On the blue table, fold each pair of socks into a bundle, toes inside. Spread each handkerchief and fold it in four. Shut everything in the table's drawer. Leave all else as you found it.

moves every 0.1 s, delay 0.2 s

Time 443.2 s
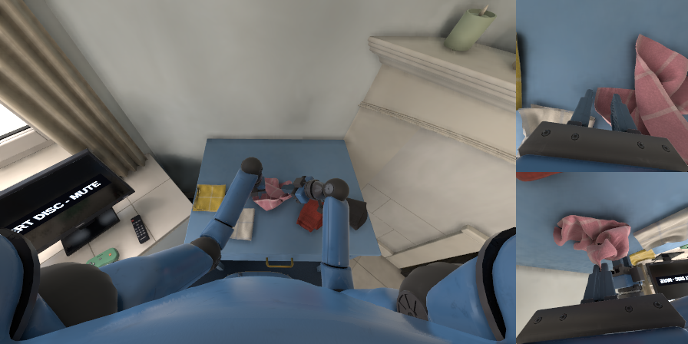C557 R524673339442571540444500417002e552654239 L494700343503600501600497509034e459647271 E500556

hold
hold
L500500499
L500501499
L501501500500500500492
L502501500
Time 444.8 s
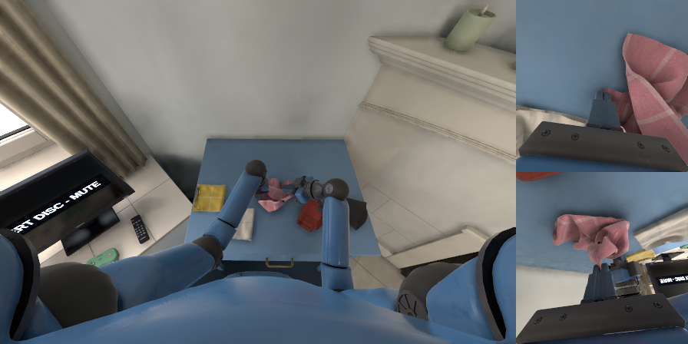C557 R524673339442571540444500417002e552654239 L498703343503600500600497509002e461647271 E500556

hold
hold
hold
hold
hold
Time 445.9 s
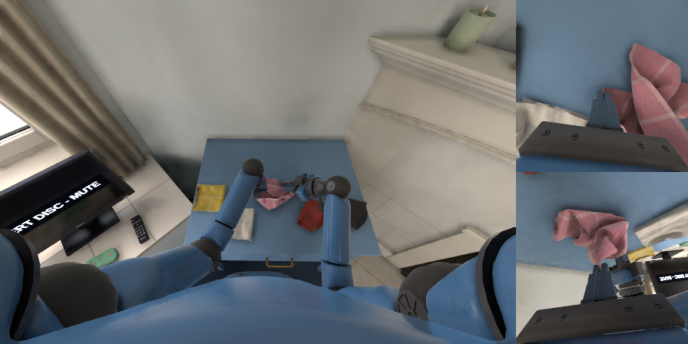C557 R525670340441570540444500417002e552654241 L495698344504600505598495522002e459648269 E500556

R501485505 L488476504505483498500
R500487505501500501500 L489477504505484497500
R500487505501500502500 L491478504506486495500
R501487505501500502500 L492479503507486494500
R501488504501500502500 L491480503507486494500
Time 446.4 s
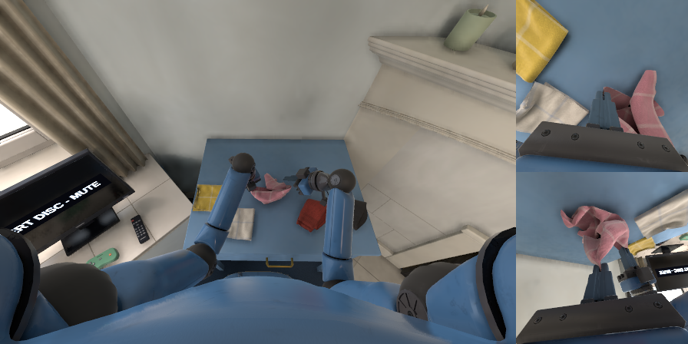C557 R525662343439568542443500418002e553654245 L488685347505599516586487550002e456649266 E500556

R500489504 L492480504507487495500
R500489505501500501500 L493481503506488495500
R500489505501500501500 L492480503506489495500
R500488504501500502500 L492480504506489495500
R500488504501500502500 L492480503506488495500
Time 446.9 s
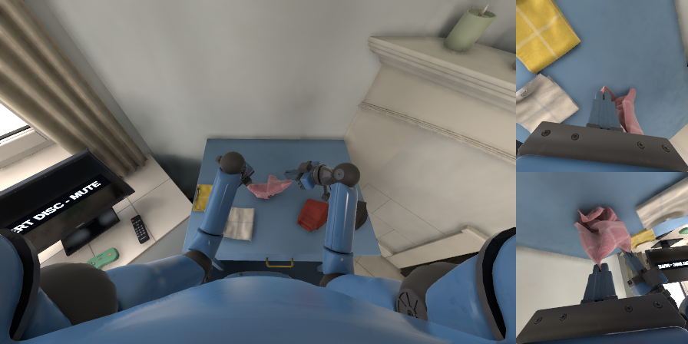C557 R525655346437565543443500418002e554654250 L484674349510595530568472567002e453651262 E500556

R500488504501500501500 L493479502506488495500
R500488504501500501500 L493477502507487495500
R500487505501500502500 L492476502507487494500
R501485505501501502500 L492476502508487494500
R501483504501500502500 L492473502509487494500
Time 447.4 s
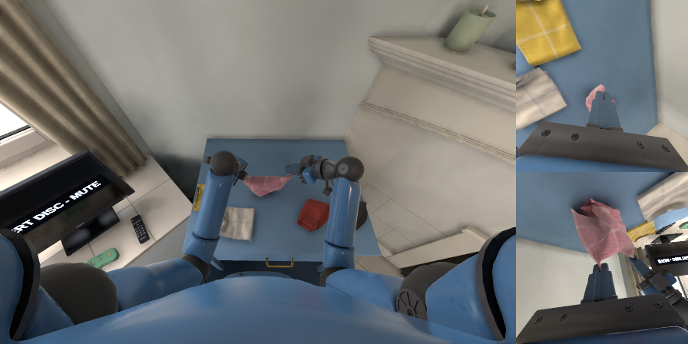C557 R525649348436563544444500417002e554653254 L479662350510589544548457576002e452651260 E500556

R500482504502500502500 L491469502509487494500
R500481504502500502500 L491467502510487494500
R500479505501500502500 L491466502511486494500
R500480505501500502500 L492467501511487494500
R500482504501500502500 L492469501510488494500
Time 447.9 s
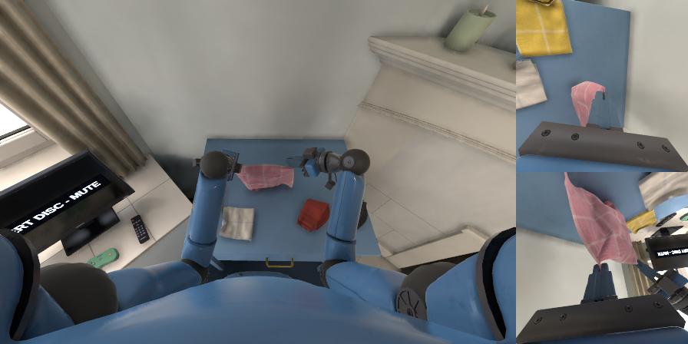C557 R525640350433559546443500418002e555652260 L475646351507579560523440576002e451652259 E500556

R500484503501500502500 L493474501508489495500
R500487502 L494480501506492496500
R500493501501500501500 L497489500504495498500
L499496500
hold
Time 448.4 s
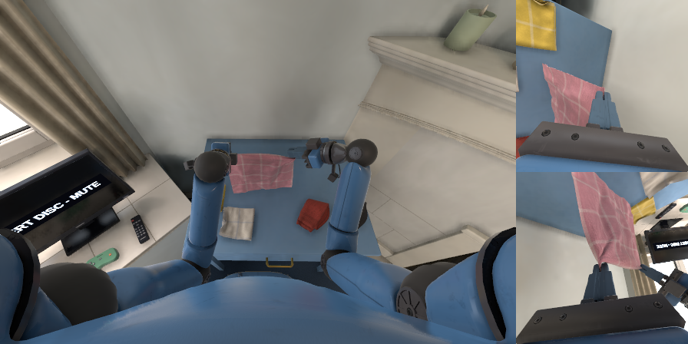C557 R525630352432556547443499418002e556650266 L471631352500568573501427568002e452651259 E500556

hold
hold
hold
hold
hold
